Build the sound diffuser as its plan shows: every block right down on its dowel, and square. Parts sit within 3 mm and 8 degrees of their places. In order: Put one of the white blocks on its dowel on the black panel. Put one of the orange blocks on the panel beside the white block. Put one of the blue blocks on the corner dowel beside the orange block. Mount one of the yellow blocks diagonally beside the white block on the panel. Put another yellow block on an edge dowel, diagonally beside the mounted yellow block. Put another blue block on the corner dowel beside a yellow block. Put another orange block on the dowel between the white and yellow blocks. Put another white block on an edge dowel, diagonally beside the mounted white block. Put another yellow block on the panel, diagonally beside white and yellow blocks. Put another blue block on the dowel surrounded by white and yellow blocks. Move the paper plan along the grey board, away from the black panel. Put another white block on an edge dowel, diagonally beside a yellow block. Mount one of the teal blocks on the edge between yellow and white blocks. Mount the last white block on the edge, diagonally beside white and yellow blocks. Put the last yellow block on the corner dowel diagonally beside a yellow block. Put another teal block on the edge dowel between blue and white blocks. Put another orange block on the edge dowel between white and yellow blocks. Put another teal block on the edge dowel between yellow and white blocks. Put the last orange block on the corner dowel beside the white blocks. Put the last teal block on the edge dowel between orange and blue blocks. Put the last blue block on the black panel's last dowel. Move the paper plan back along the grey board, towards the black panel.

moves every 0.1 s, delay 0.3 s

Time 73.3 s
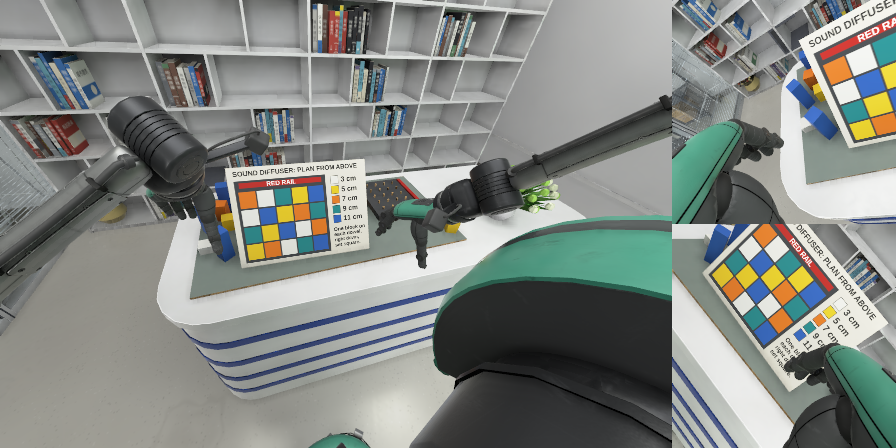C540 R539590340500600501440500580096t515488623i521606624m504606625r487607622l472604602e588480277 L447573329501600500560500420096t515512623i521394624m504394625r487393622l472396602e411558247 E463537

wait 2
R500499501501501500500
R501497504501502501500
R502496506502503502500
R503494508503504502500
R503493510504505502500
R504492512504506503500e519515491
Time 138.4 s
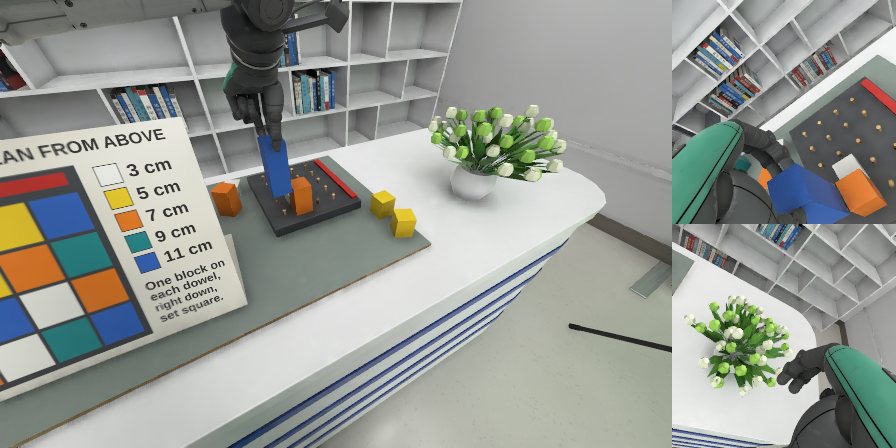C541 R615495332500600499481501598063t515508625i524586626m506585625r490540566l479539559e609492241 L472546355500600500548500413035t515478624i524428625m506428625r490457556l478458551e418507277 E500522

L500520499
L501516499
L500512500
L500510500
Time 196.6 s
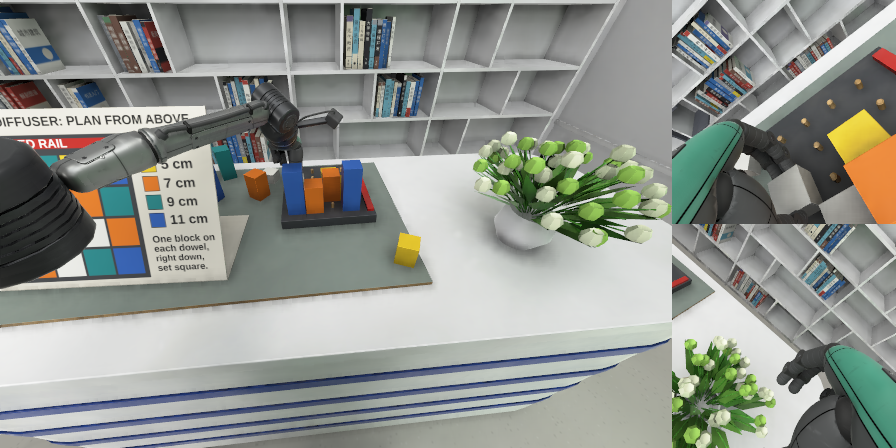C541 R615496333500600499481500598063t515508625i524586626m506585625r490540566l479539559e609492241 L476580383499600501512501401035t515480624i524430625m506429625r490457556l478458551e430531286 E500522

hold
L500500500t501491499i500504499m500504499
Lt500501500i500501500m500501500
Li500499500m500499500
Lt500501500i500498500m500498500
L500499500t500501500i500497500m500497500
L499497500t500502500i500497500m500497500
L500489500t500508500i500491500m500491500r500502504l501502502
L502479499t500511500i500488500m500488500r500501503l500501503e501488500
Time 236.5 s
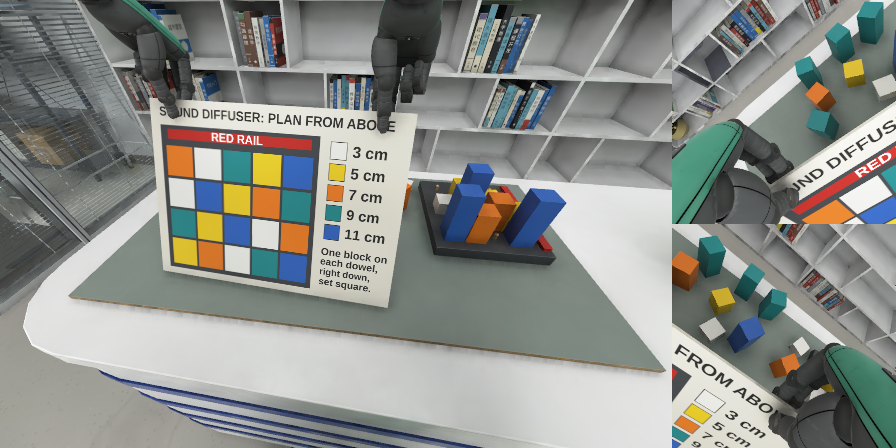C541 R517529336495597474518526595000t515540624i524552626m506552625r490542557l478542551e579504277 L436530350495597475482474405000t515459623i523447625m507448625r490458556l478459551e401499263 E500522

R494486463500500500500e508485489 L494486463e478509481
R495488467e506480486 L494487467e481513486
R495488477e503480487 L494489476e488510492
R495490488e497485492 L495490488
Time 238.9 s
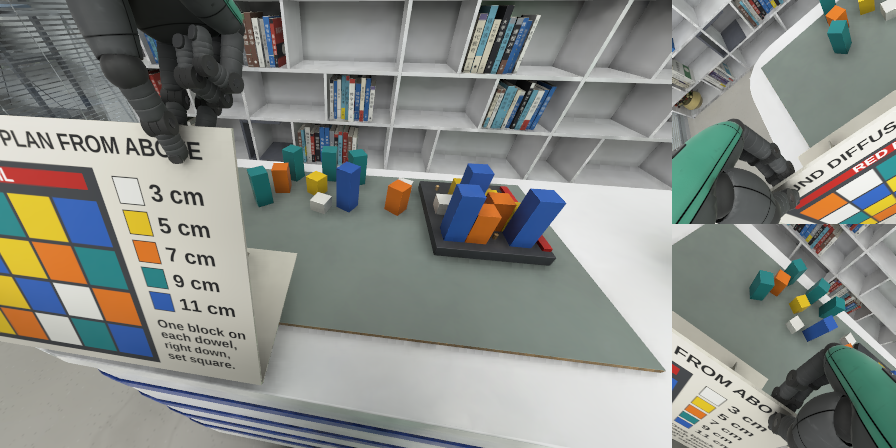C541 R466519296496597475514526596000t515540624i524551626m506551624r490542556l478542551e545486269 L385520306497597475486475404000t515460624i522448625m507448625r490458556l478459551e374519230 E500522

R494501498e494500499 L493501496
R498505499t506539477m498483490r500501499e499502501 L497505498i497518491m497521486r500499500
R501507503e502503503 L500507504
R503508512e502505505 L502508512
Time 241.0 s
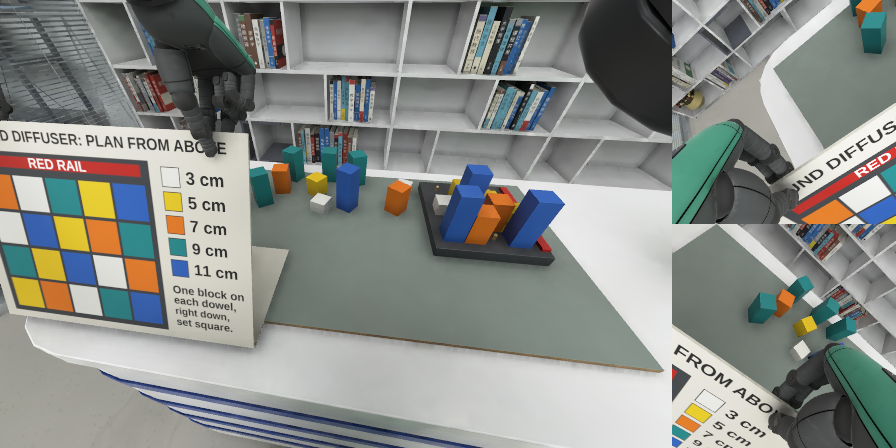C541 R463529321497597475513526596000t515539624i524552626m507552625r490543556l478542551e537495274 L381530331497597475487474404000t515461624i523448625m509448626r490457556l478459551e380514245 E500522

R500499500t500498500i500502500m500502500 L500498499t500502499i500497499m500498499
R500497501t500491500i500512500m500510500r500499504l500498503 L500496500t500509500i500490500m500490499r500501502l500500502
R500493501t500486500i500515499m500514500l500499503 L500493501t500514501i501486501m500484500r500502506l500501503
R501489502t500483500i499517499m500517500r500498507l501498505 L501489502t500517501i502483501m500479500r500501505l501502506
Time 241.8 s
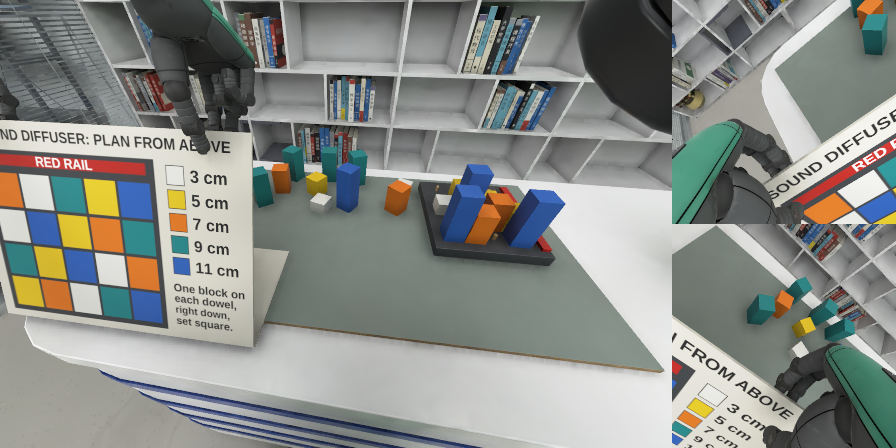C541 R463526322497597475513526596038t515520624i524573625m507573625r490541562l478540556e535494273 L382526331497597475487474404039t515479624i523426625m507423625r490459562l479461556e382512247 E500522

Rr500500502 Lr500500502
Rr500500502l501500501 Lr500500502l501500501
L500500500
Lr500501501
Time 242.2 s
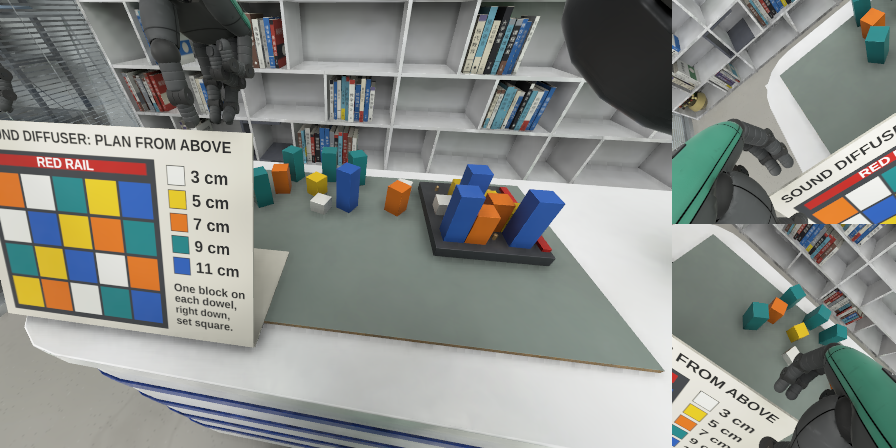C541 R463521323497597475513526596044t515517624i523576626m507577625r490541564l478540558e532493272 L382521333497597474487474404044t514483624i523423625m506423625r490459564l478461558e384509250 E500522

R502498503500498500500t500495500i500506500m499506500l500499501 Lr500501501l500500501
R504495508501495500500t500491500i500509500m499509500
R507493516503490500500i500508500
R510494523504486500500m500504500
R513496528505482499500
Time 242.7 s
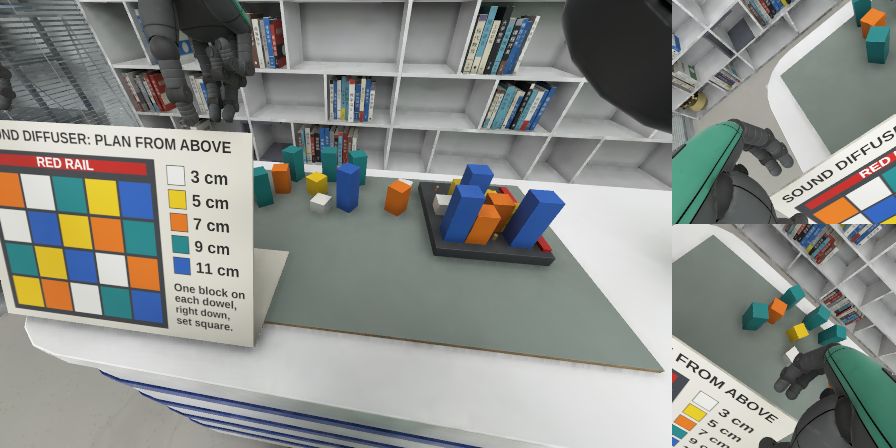C541 R464520324498597475510525596053t515513624i523581626m506582625r490540566l479539560e533494272 L382521333497597475487474404044t514483624i523423625m506423625r490460566l479461560e385509250 E500522

R515500530505481499500
R515504530506480499500
R516509530506481500500
R516516528506480500500e521509512
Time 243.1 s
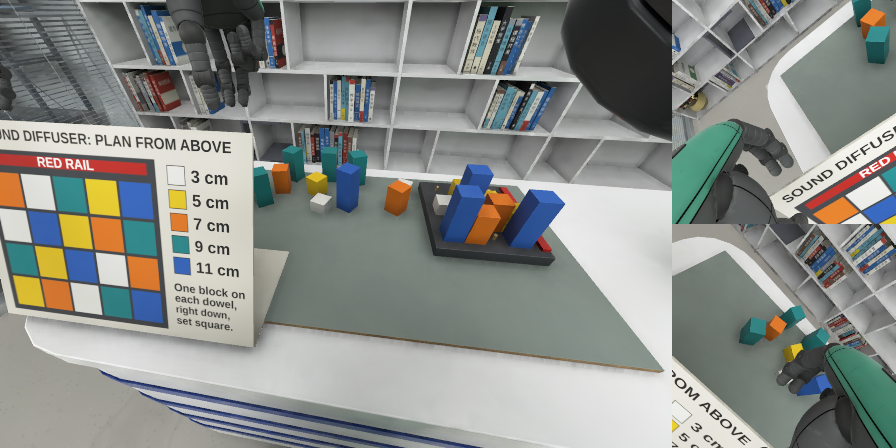C541 R468518333503598480491520598062t515508624i524585626m506585625r490540566l478539560e535495274 L382521333497597475487474404044t514483624i523423625m506423625r490460566l479461560e384509250 E500522

R516522527505480499500
R516529525506480499500
R516535523506481500500
R517540522506481500500
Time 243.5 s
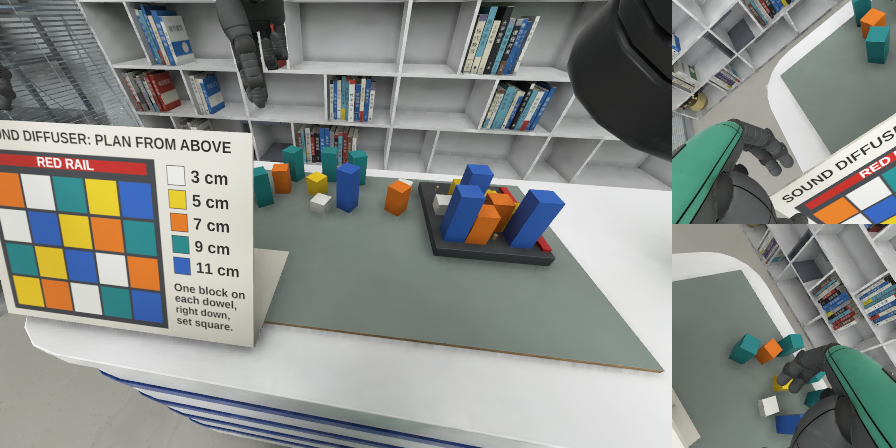C541 R475523346509599490465513593062t515508624i523585626m506585625r490540566l478539560e543500278 L382521333497597475487474404044t514483624i523423625m506423625r490460566l479461560e384509250 E500522

R517543523505480500500
R516545524505480499500e520526508
R515548524506481499500
R514551522506482500500
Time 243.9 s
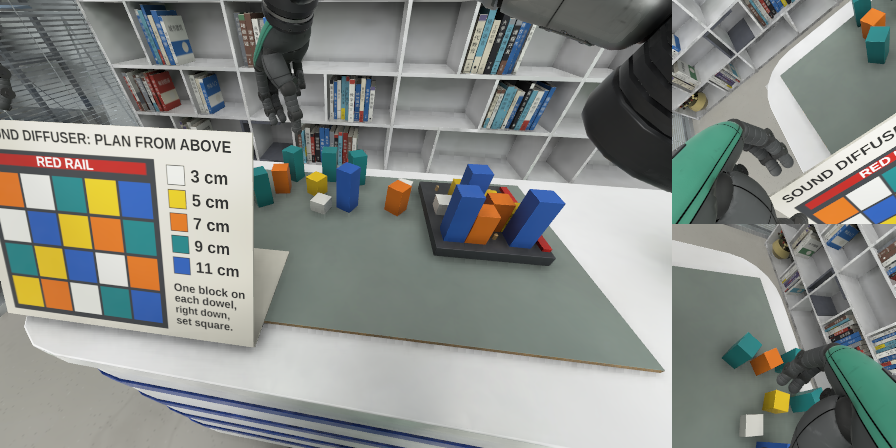C541 R481538356512599501441506581062t515508624i524585626m506585625r490540566l478539560e554509283 L382521333497597475487474404044t514483624i523423625m506423625r490460566l479461560e384509250 E500522

R513554520505482500500
R512553517504484500500
R508550513504487500500e504528503
R506542509503490500500
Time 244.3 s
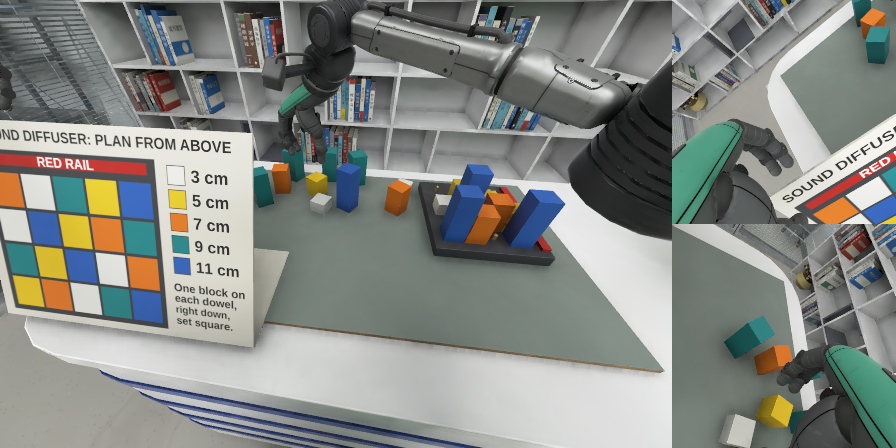C541 R488561367511599512420502560062t515508624i523585626m506585625r490540566l478539560e559522287 L382521333497597475487474404044t514483624i523423625m506423625r490460566l479461560e384509250 E500522

R504531505502494500500
R502519503501497500500
R501508501501499500500
hold
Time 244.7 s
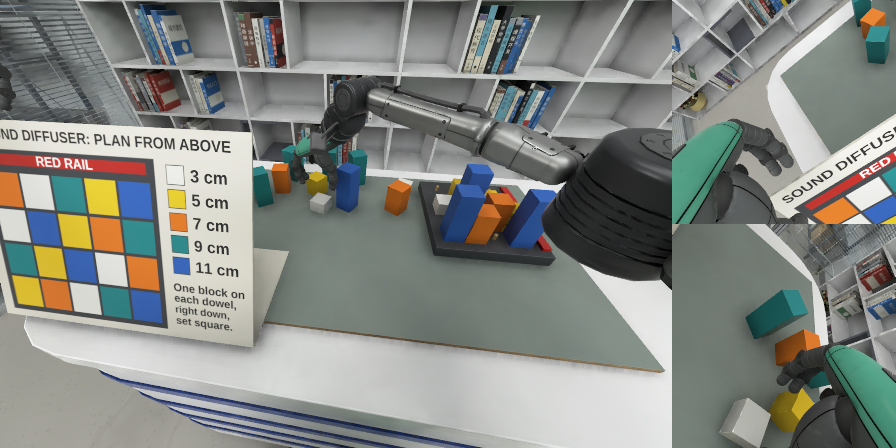C541 R491578371510598517412500548062t515508624i523585626m506585625r490540566l478539560e560532287 L382521333497597474487474404044t514483624i523423625m506423625r490460566l479461560e384509250 E500522

hold
hold
hold
R501506498t500508500i500495500m500495500
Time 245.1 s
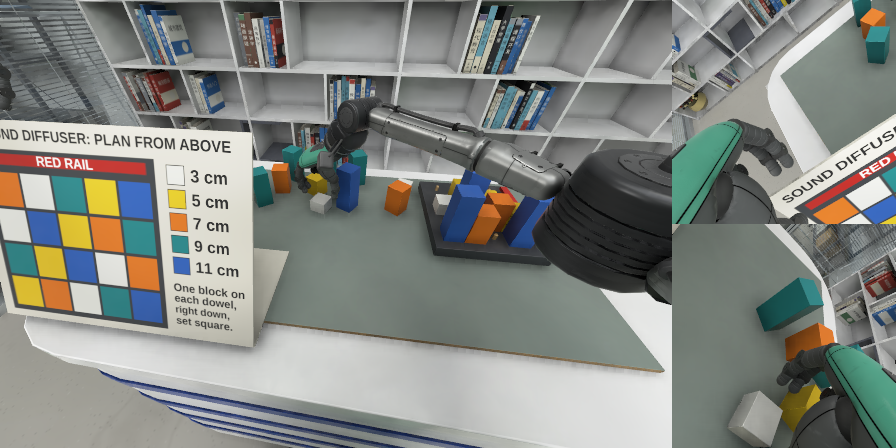C541 R491580371510598518412500547062t515508624i523585626m506585625r490540566l478539560e560533287 L382521333497597475487474404044t514483624i523423625m506423625r490460566l479461560e384509250 E500522

R502512496t500513500i500489500m500489500
R503516497t500513500i500489500m500488500
R502513499t500506500
R500508500t500509499i500496499m500496499r500500499l501500499
Rt502524494i499489498m500490497r500500497l501500497
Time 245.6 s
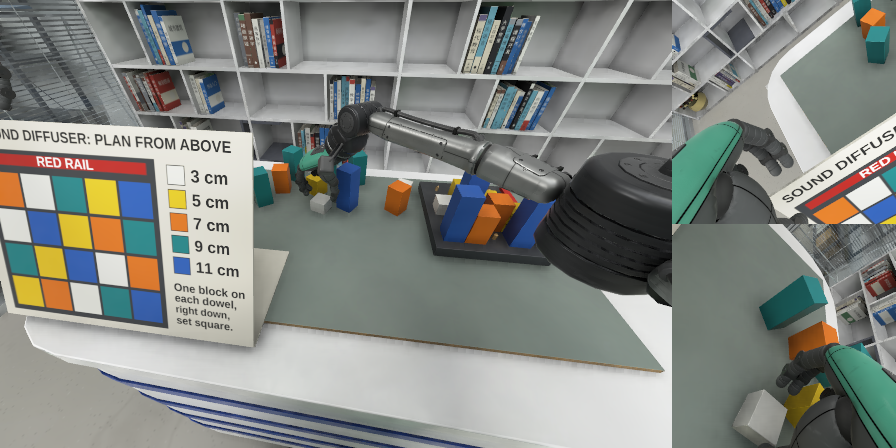C541 R492584370510598518412500547046t515517624i524578626m506578625r490540566l478539560e561535287 L382521333497597474487474404044t514483624i523423625m506423625r490460566l479461560e385509250 E500522

Rt504538486i498481495m500483494
R500498499t504539484i498480494m499482493r500500497l501500497
R500489499i498478494m499480493r500500497l501500497
R500477500t504535486i498479494m499481493
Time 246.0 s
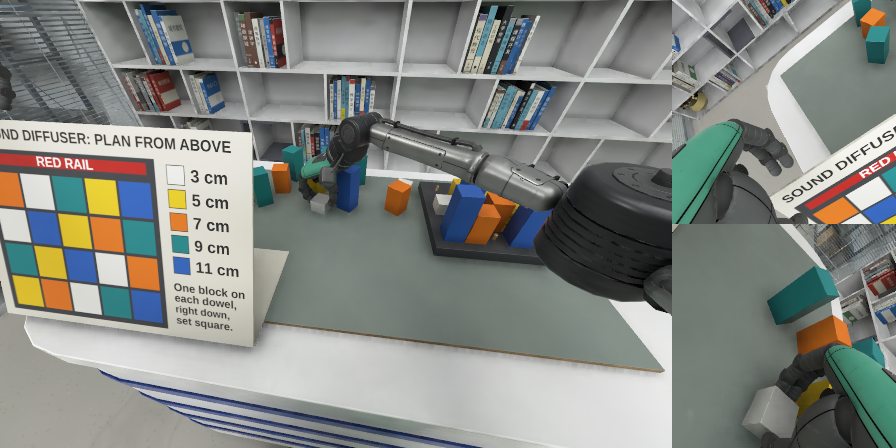C541 R492586371510598518412500547035t515523624i523573625m506573625r490540564l479539558e561536287 L382521333497597474487474404044t514483624i523423625m506423625r490460566l479461560e384509250 E500522

R501461500500501500500t503531489i498482496m500483495r500500497l500500498e499479500
R502449500t503527492i499485497m500486496r500501497l500500498e499473499
R503442499500501500500t502522494i499488498m500489497l500500498
R505442499500502500500t502518496i499490498m499491498r500501498l500501498
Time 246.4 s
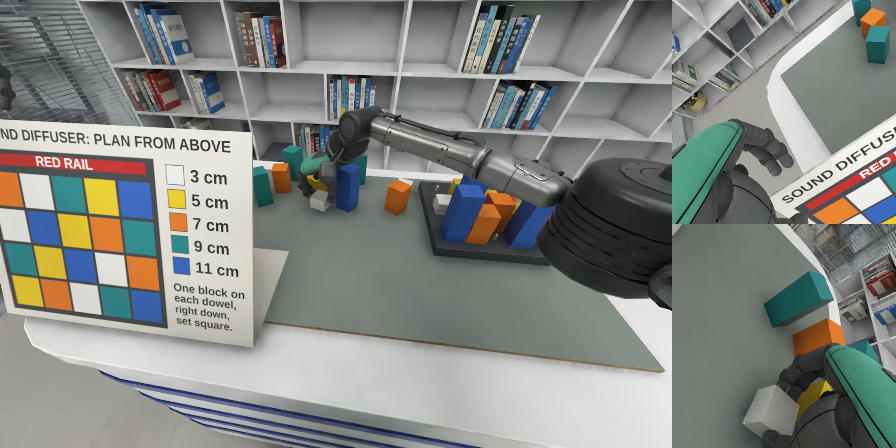C541 R492579370510598518412500547034t515524624i523573625m506573625r490540560l479539555e562532287 L382521333497597474487474404044t514483624i523423625m506423625r490460566l479461560e384509249 E500522

R511443499500504499500t501514497i499492498m499493498r500501498
R519448498500507499500t501512497i499493498m499494498
R535465497500512500500i500494499r499501499l500501499e526481492
R549483497500517500500t502516497i499492499m500492498r499501499e541485488
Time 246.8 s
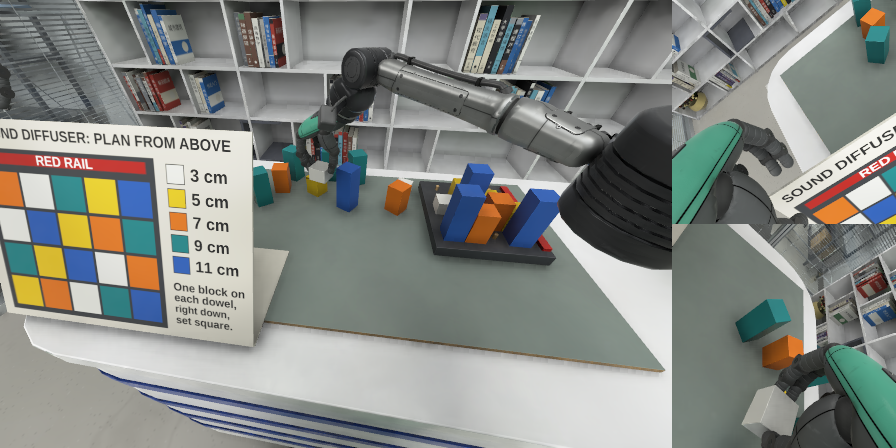C541 R493558370510598518413500549035t515523624i524573625m506573625r490541558l479540552e561521286 L382521333497597474487474404044t514483624i523423625m506423625r490460566l479461560e385509249 E500522

R559495497500520500500t502523494i499488498m500489497l500501499
R559497497500520500500t503527492i499486497m500487496r500501499
R558497498499519500500l500501500
R558497498499519499500t502525493
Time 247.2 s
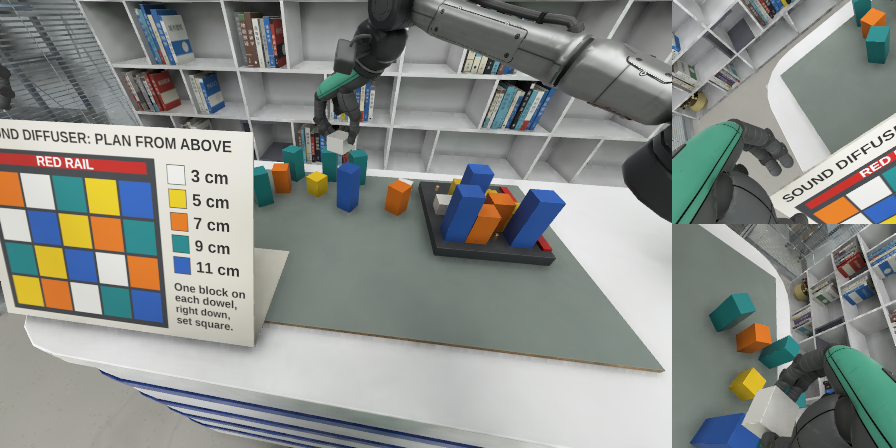C541 R512546369514598516426499567035t515523624i523573625m506572625r490542556l478541551e575515282 L382521333497597474487474404044t514483624i523423625m506423625r490460566l479461560e384509250 E500522

R558497498499520499500t502523494i498488498m499489497e529494483
R558497498500520500500t502521494e527493483
R559496499500520500500t502520495i499490498m500490498
R559498499500519499500t502518496m500491498
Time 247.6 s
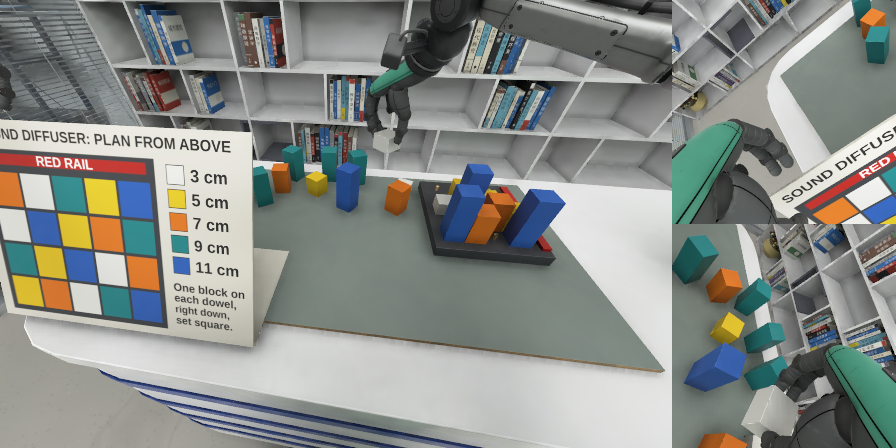C541 R535545367517598511447500585034t515523624i524572625m506572625r490543556l478542551e589514276 L382521333497597474487474404044t514483624i523423625m506423625r490460566l479461560e385509250 E500522

R558498499500519499500t501516496i499491498m500492498
R558499498500519499500t501515497i499492499m500493498
R558502499500520500500t501514497i499493498m500494498e516499487
R558507499500520500500t501513497
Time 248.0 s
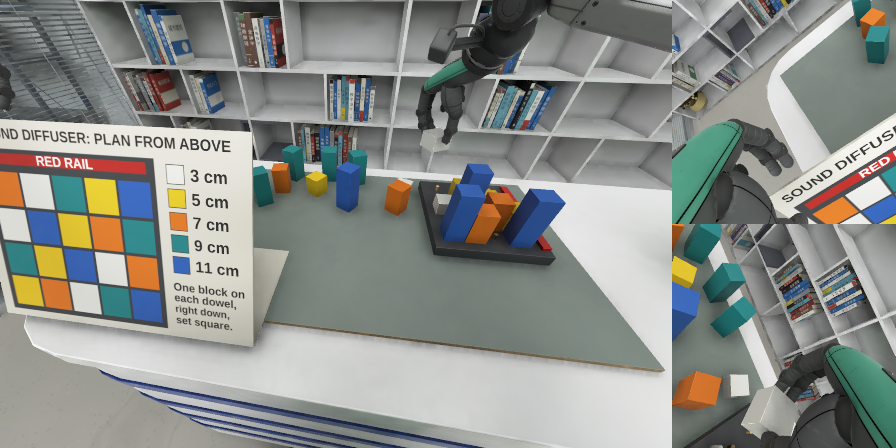C541 R559544367520598506471500596035t516522624i524572626m506572626r490543556l478542551e599514269 L382521333497597474487474404044t514483624i523423625m506423625r490460566l479461560e384509250 E500522

R555515499500519499500i500494498
R550524499499517499500t501514497i500493499
R539533499500513499500t501519495i499491498m499491497
R528537499500509500500t502522494i499489498m499490497
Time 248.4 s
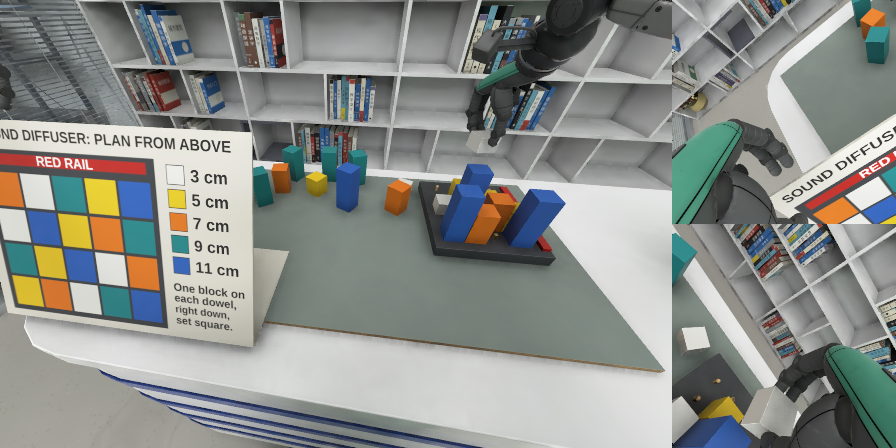C541 R582547366520598501499500600035t516522624i524572625m507572625r490543556l478542551e605515265 L382521333497597475487474404044t514483624i523423625m506423625r490460566l479461560e384509250 E500522

R515534499500505500500
R506525500i499489498e503505497
R501513500
hold
